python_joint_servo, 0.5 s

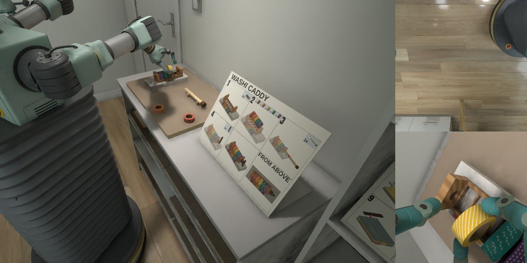R joints 95 4 -117 65 -141 84 77, 712 -87 107, 56 -31 -77, -67 37 -64, 51, tips 0 -33 147, 29 16 147, -29 16 147. L joints 101 -5 62 120 12 138 95, 288 447 316, 0 0 -100, 0 -100 0, 142, tips 0 82 147, 71 -41 147, -71 -41 147. Torso joints 346. Base. Camera -273 -816 650, 67 38 -63, 49 -87 0
right.servo_j([1.650, 0.074, -2.036, 1.133, -2.462, 1.467, 1.343])
right.gripper.move(0.051)
right.move_thumb(0.000, -0.033, 0.147)
right.move_index(0.029, 0.016, 0.147)
right.move_middle(-0.029, 0.016, 0.147)
left.servo_j([1.770, -0.087, 1.086, 2.097, 0.209, 2.417, 1.661])
left.gripper.move(0.142)
left.move_thumb(0.000, 0.082, 0.147)
left.move_index(0.071, -0.041, 0.147)
left.move_middle(-0.071, -0.041, 0.147)
torso.move(0.346)
base.move(0.000, 0.000, 0.000)

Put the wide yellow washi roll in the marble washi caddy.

right.servo_j([1.638, 0.074, -2.020, 1.114, -2.429, 1.461, 1.312])
right.gripper.move(0.036)
right.move_thumb(0.000, -0.033, 0.146)
right.move_index(0.015, 0.014, 0.144)
right.move_middle(-0.015, 0.014, 0.144)
